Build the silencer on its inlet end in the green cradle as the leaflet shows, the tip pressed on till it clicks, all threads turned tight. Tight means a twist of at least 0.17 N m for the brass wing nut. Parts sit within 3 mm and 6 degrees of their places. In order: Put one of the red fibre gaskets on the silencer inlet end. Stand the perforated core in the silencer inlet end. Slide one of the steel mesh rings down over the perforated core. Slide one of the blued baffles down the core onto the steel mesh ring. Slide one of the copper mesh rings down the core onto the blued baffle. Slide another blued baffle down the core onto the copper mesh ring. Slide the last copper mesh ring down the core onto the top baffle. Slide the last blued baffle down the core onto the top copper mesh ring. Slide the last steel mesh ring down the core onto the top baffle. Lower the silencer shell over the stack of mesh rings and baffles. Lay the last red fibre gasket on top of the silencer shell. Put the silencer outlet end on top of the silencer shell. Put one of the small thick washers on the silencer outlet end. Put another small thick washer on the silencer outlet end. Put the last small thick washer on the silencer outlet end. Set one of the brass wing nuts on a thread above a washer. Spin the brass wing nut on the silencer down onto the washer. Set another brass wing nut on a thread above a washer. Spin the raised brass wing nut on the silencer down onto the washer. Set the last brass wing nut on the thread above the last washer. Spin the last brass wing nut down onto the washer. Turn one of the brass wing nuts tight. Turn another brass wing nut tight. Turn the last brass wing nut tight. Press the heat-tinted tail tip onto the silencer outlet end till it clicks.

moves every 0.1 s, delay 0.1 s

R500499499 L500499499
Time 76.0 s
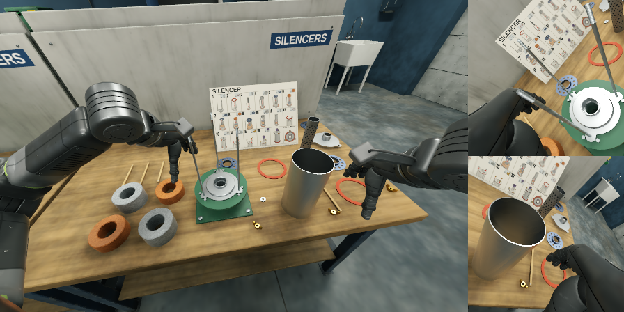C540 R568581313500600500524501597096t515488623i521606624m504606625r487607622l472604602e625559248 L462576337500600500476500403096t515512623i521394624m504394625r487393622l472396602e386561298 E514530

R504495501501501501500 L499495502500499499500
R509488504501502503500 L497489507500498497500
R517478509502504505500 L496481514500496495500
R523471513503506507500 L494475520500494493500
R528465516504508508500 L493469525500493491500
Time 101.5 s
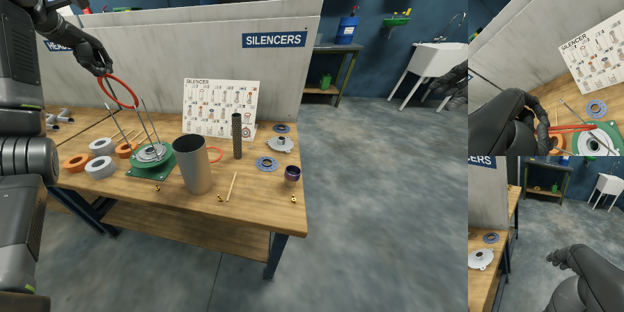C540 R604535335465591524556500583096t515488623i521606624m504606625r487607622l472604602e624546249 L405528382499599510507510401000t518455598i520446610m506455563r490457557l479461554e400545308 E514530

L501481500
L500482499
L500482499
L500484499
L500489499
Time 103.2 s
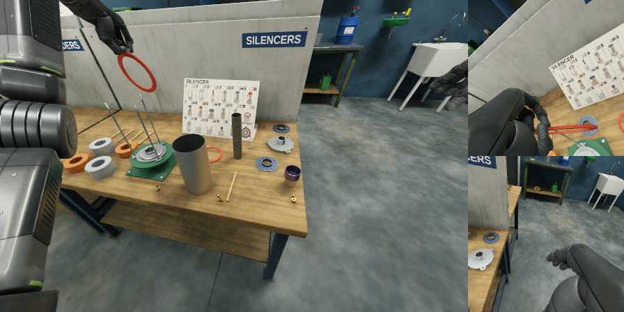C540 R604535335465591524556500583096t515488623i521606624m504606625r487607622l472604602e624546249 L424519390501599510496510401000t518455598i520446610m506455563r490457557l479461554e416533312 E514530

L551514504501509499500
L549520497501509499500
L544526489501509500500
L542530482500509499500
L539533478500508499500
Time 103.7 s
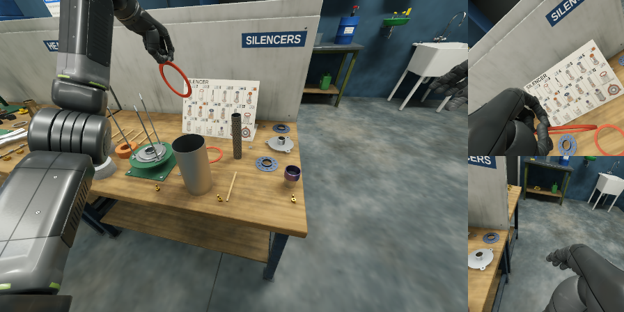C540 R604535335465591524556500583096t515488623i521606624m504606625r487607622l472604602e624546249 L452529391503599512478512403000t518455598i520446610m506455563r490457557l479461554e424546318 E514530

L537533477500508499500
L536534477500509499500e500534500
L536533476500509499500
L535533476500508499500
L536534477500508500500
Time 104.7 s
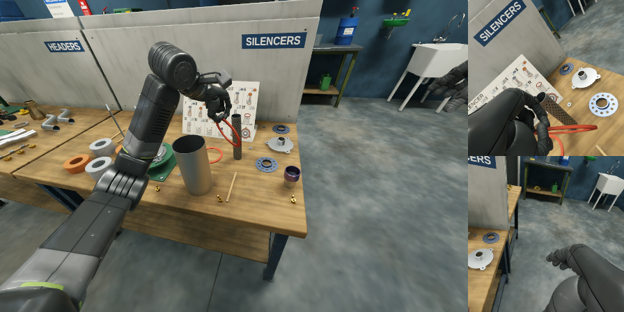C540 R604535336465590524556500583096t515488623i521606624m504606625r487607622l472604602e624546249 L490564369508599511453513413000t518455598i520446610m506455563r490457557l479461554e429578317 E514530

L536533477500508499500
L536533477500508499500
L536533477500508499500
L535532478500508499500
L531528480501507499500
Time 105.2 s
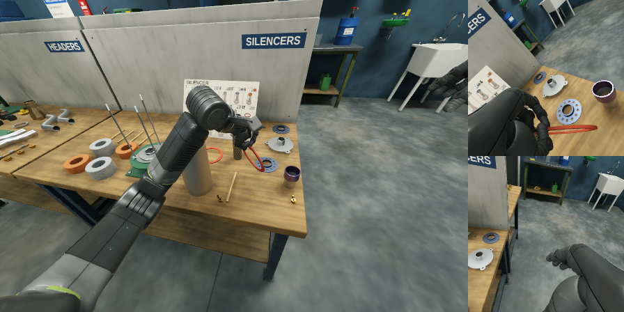C540 R604535336465590524556500583096t515488623i521606624m504606625r487607622l472604602e624546249 L511584355511599509439514422000t518455598i520446610m506455563r490457557l479461554e437593312 E514530

L525523483501506500500
L518517487500505500500
L511510492
L504504496500501499500
hold
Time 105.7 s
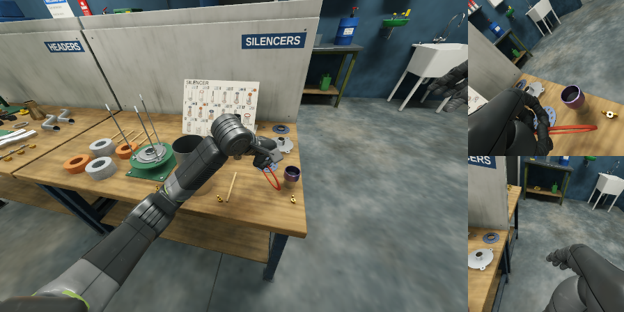C540 R604535336465590524556500583096t515488623i521606624m504606625r487607622l472604602e623546249 L522593349512599509433515427000t518455598i520446610m506455563r490457557l479461554e440598310 E514530

L498499500
hold
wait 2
L498499499
L497499500
hold
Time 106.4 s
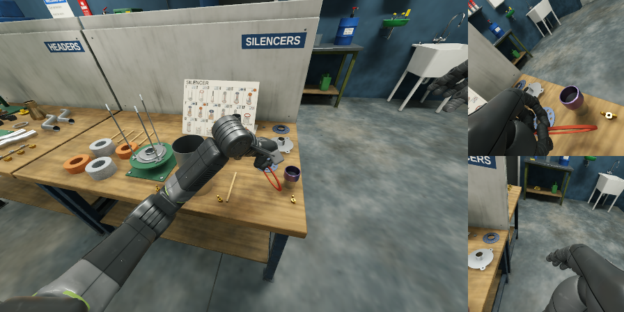C540 R604535336464590524556500583096t515488623i521606624m504606625r487607622l472604602e623546249 L522594349512599509433515427000t518455598i520446610m506455563r490457557l479461554e440598309 E514530

hold
hold
L499505499
L499512498
L498516498
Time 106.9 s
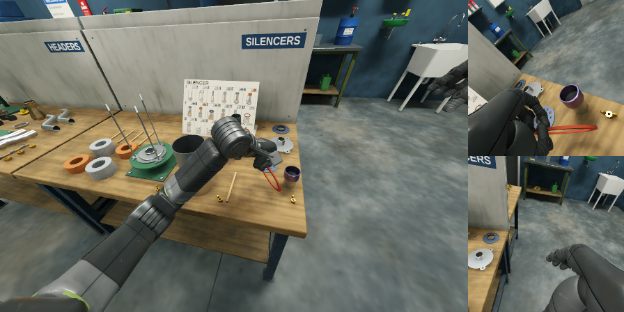C540 R604535336464590524556500583096t515488623i521606624m504606625r487607622l472604602e623546249 L521596349512599509433515427000t518455598i520446610m506455563r490457557l479461554e439600308 E514530

L496515498
L492513496
L489511494
L486509493
L485510493
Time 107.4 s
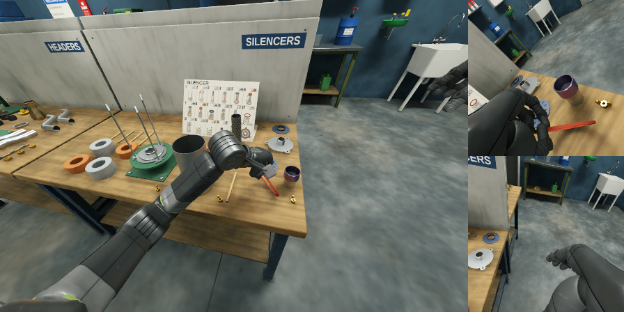C540 R604535336465590524556500583096t515488623i521606624m504606625r487607622l472604602e624546249 L518603347513599509433515427000t518455598i520446610m506455563r490457557l479461554e434604305 E514530

L485509493
L486509493
L487509494
L488510494
L488511494l500501501
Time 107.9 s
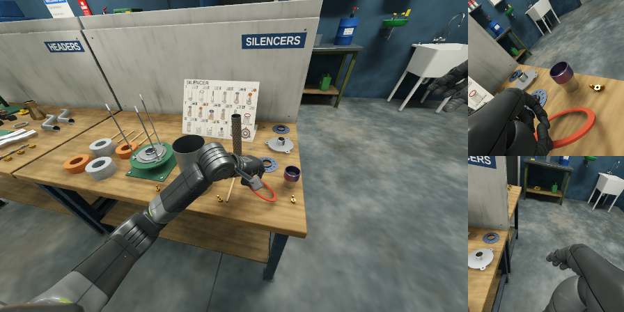C540 R604535336464590524556500583096t515488623i521606624m504606625r487607622l472604602e624546249 L511609344513599509433515427000t518454598i520447608m506455563r490457557l479461554e427608300 E514530

L488513494
L491510496
L495505498
hold
hold
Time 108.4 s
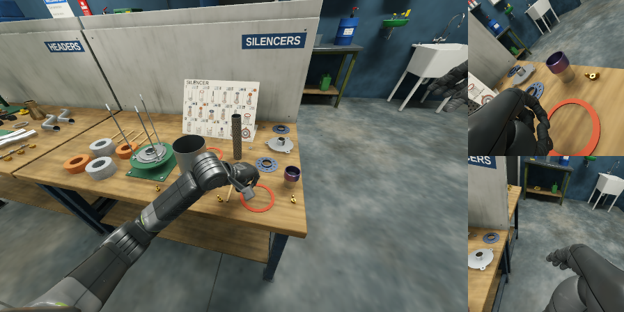C540 R604535336465590524556500583096t515488623i521606624m504606625r487607622l472604602e624546249 L508613343513599509433515427000t518454598i520447608m506455563r490457557l479462554e423610297 E514530

L497502495500502500500t500506507i500503496m500501505r500502505l501500503
L495505491501505501500t500513508i498492499m500501511r500503509
L494509488501507502500t500517508i498487499
L494510486501508502500l500500501
L494509487500507501500i499494500r500500502l500500501
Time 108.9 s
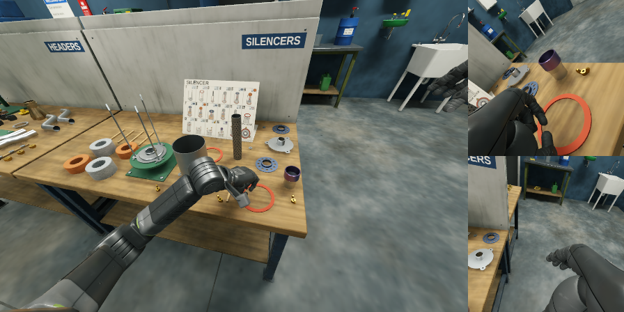C540 R604535336465590524556500583096t515488623i521606624m504606625r487607622l472604602e624546249 L506617338511599509427514434008t518470606i518436608m506457574r490460565l479462557e418611295 E514530

L495506490500506501500i499498500
L496503494l500499501
hold
Ll500499501
L500499500
hold
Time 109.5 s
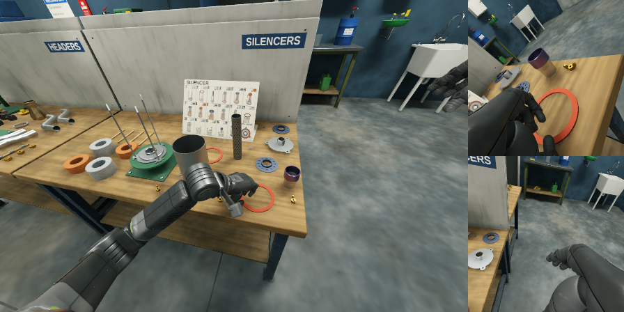C540 R604535336465590524556500583096t515488623i521606624m504606625r487607622l472604602e624546249 L504619336510599509423514438011t518472606i517434607m506456574r490460566l478461559e416612293 E514530

L499503500
L499509500
L500514500
L500517499
L499516499
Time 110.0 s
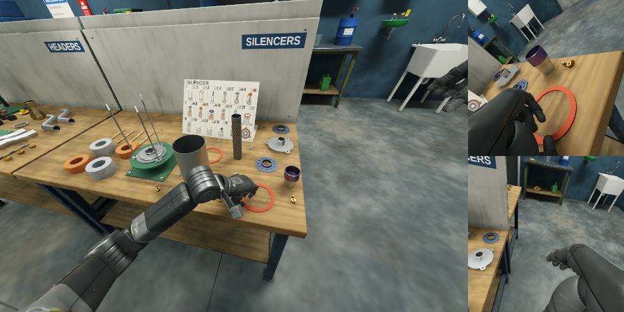C540 R604535336465590524556500583096t515488623i521606624m504606625r487607622l472604602e624546249 L505622336510599509423514437011t518472606i517434607m506456574r490460566l478461559e415613292 E514530

L499512500
L499508500
L499506499
L499504499
Lt499501501
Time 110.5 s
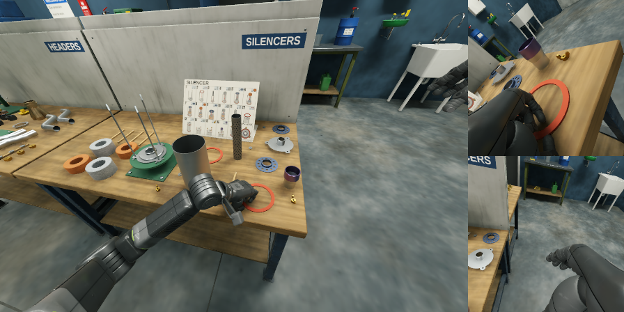C540 R604535336465590524556500583096t515488623i521606624m504606625r487607622l472604602e624546249 L505628336511599509423514437011t518471605i517434607m506456574r490460566l478461559e414615289 E514530

hold
hold
L499502500t500496501i500505500
L499501500
L499501500500500499500i500505500
L499500500t500498501i500505500
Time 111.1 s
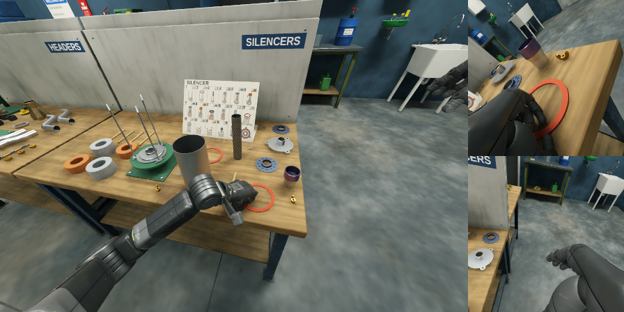C540 R604535336465590524556500583096t515488623i521606624m504606625r487607622l472604602e624546249 L505628336510599509423513437007t517469606i518438608m506456574r490460566l478461559e415615289 E514530

Li500505500
Lt500498501i501505500
Lt500497500i501505500
Lt500497500i500505500
Lt500500499i500502498
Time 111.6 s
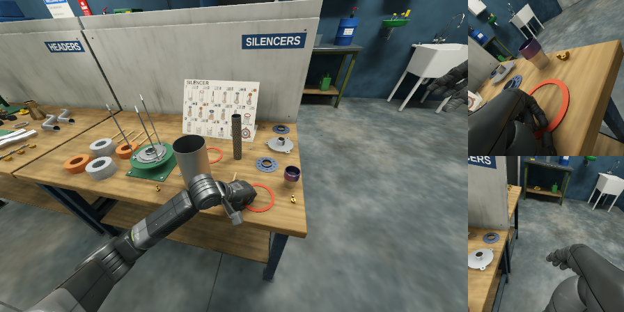C540 R604535336465590524556500583096t515488623i521606624m504606625r487607622l472604602e624546249 L505628336511599509423514437000t517466606i519444609m507456574r490460566l478461559e414615289 E514530

L499500499t501496497i501506495m500500498r500500497l501500498
Lt501492495i502509493m500500497
Lt501491496m500500497r500500497l501500497
L499500499t501490496i502511494m500500497r500500497
Lm500500497r500500497l501500498
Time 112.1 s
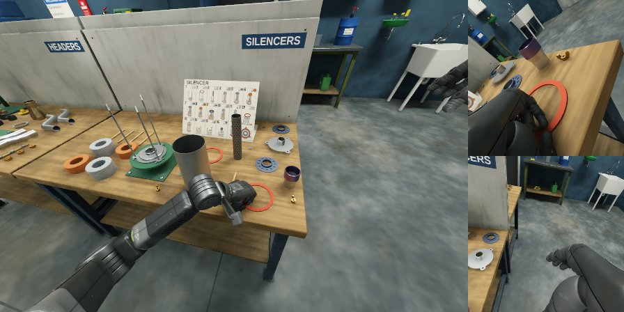C540 R604535336465590524556500583096t515488623i521606624m504606625r487607622l472604602e624546249 L505628336511599509423514437000t518465606i519444608m507456571r490460563l479461557e414615288 E514530

Lm500500497r500500497l500499498
Lm500500497r500500497l500500498
Lm500500497l500500498
Lm500500497r500499497l500499498
hold
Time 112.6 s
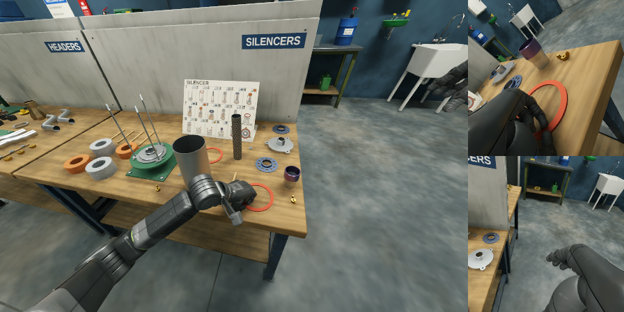C540 R604535336465590524556500583096t515488623i521606624m504606625r487607622l472604602e624546249 L505628336511599509423514437000t518465606i519444608m507456565r490460559l479460553e414615289 E514530

Lm500499498l500499499
Lm500499498r499499499l500499499
hold
hold
Li502511493r500499499
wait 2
Lr500499499l501501501
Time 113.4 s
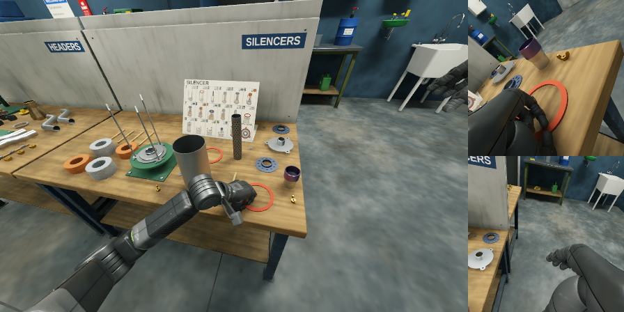C540 R604535336465590524556500583096t515488623i521606624m504606625r487607622l472604602e624546249 L505628336511599509423514437001t518465606i519444608m507455563r490458556l478459551e414615289 E514530

hold
hold
Ll501501501
hold
Ll501501501
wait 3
L500496499
L500491499
L500486500
L499485500
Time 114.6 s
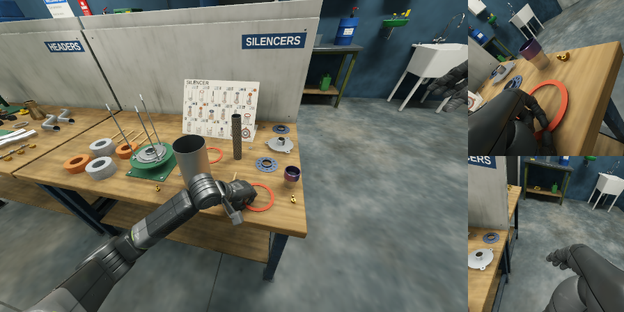C540 R604535336465590524556500583096t515488623i521606624m504606625r487607622l472604602e624546249 L505626336511599509423514437000t518465606i519444609m507455563r490457556l479461553e415614290 E514530

L499486499
L499488499
L499492499
hold
hold
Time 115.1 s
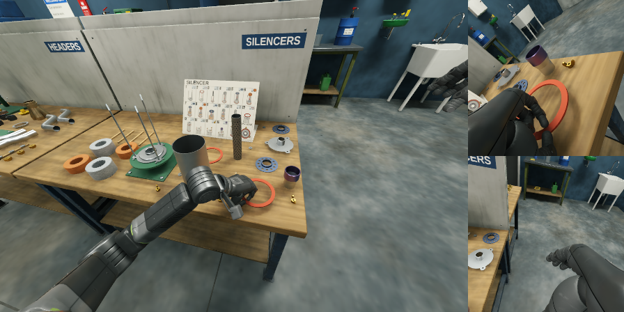C540 R604535336465590524556500583096t515488623i521606624m504606625r487607622l472604602e624546249 L505621336511599509423514437000t518465606i519444609m507455563r490457556l479461553e415613292 E514530

hold
L497492503500499500500
L493483508500498500500
L489472513500496500500
L486464517500495500500
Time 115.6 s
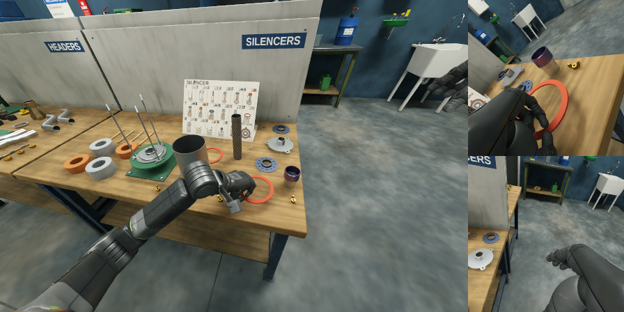C540 R604535336465590524556500583096t515488623i521606624m504606625r487607622l472604602e624546249 L503617338511599509424514436000t518465606i519444609m507455563r490457556l479461553e416611293 E514530

L484458520500494500500
L483454522500494500500
L482452523500494500500
L482452523501494500500
L482453522501494500500
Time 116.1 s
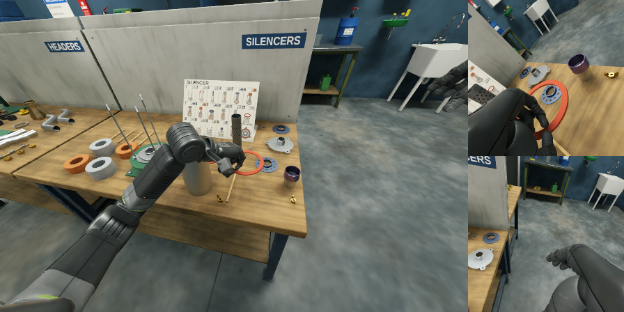C540 R604535336465590524556500583096t515488623i521606624m504606625r487607622l472604602e624546249 L495594350510599510432514428000t518465606i519444609m507455563r490457556l479461553e417600303 E514530

L482453522500493500500
L482452522500493500500
L482452522500494500500
L482453522500494500500
L482453522501493500500
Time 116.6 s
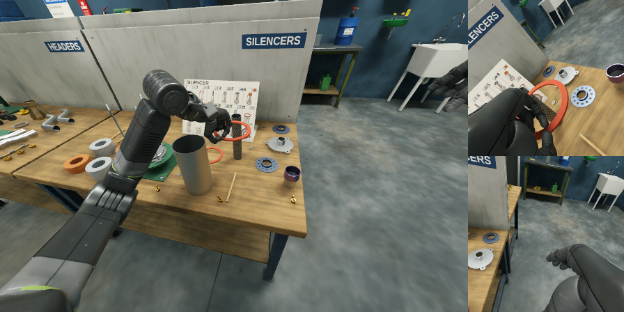C540 R604535336465590524556500583096t515488623i521606624m504606625r487607622l472604602e624546249 L485568363509599511441514420000t518465606i519444609m507455563r490457556l479461553e420581314 E514530

L480453523501493500500
L477456523501493500500
L471460524501492500500
L465466525500491500500
L460472525500490500500
